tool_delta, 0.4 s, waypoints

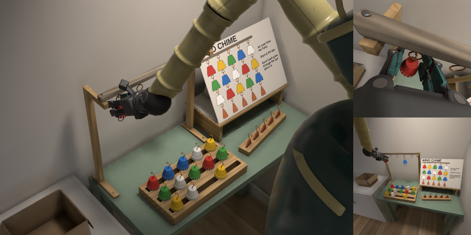R -179 1006 1216, -55 57 61, 74 0 67, 44. Camera 1403, 0 66 75, 100 -1 0

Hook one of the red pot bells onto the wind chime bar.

R491500508500500500518
